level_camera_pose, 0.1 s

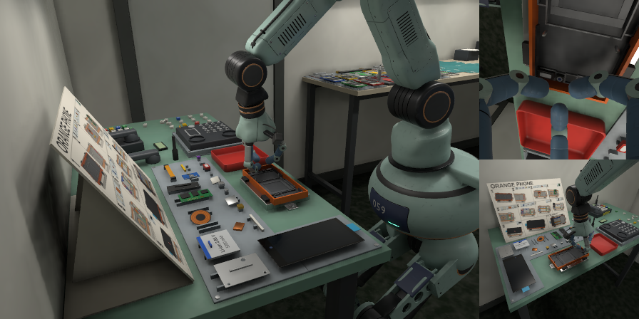R 41 360 831, 13 97 20, -99 13 0, 22, tips 0 -19 133, 16 10 132, -16 10 133. Base. Camera 394, -2 38 92, 100 4 0
R510590458513597520401513500022t500500500i500500500m500500500 B500500500

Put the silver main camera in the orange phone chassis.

R507588457511598519404515478025t500499500i501501500m499501500
